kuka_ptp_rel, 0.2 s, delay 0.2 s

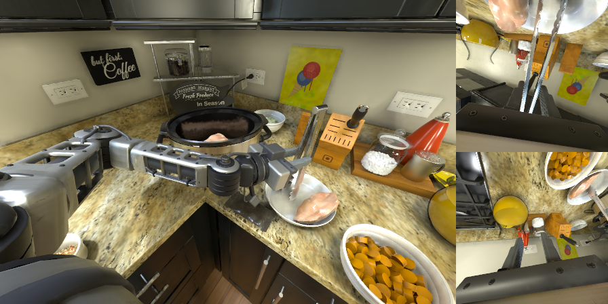R joints 34 124 -21 130 115 -40 10, 389 -339 284, 68 19 -71, -27 96 0, 36. L joints 65 48 -86 129 -12 -45 84, 478 33 174, 81 -57 -13, 58 82 0, 31. Torso joints 465. Base. Head 28 38. Camera 116 41 435, 70 37 -62, 47 -88 0

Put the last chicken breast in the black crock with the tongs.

L: PTP_REL {A1 7.19, A2 -1.43, A3 -1.60, A4 -1.10, A5 15.77, A6 -2.41, A7 -5.77}
L: GRIP(30.2)
